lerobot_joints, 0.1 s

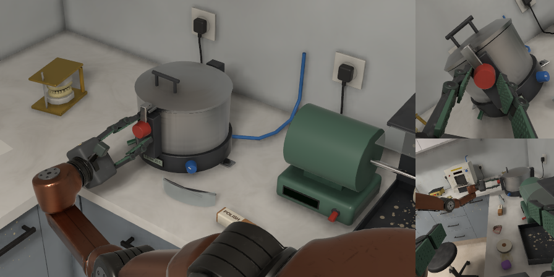R joints 52 54 -44 96 -37 56 -71, 515 -9 362, -12 97 -19, 99 12 -2, 138. L joints 14 43 60 34 -76 67 -154, 511 845 134, 100 0 0, 0 -62 -78, 48. Torso joints 491. Camera -492 -72 1036, 67 48 -56, 59 -81 1
{"right_j1.pos": 51.8, "right_j2.pos": 54.0, "right_j3.pos": -43.8, "right_j4.pos": 96.0, "right_j5.pos": -36.7, "right_j6.pos": 55.9, "right_j7.pos": -70.8, "right_grip.pos": 100, "left_j1.pos": 13.6, "left_j2.pos": 43.5, "left_j3.pos": 60.4, "left_j4.pos": 33.8, "left_j5.pos": -75.8, "left_j6.pos": 67.1, "left_j7.pos": -154.1, "left_grip.pos": 35, "t1.pos": 490.8}

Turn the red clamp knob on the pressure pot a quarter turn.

{"right_j1.pos": 51.8, "right_j2.pos": 54.0, "right_j3.pos": -43.8, "right_j4.pos": 96.0, "right_j5.pos": -36.7, "right_j6.pos": 55.9, "right_j7.pos": -70.8, "right_grip.pos": 100, "left_j1.pos": 13.6, "left_j2.pos": 43.5, "left_j3.pos": 60.4, "left_j4.pos": 33.9, "left_j5.pos": -75.9, "left_j6.pos": 67.0, "left_j7.pos": -154.5, "left_grip.pos": 37, "t1.pos": 490.9}
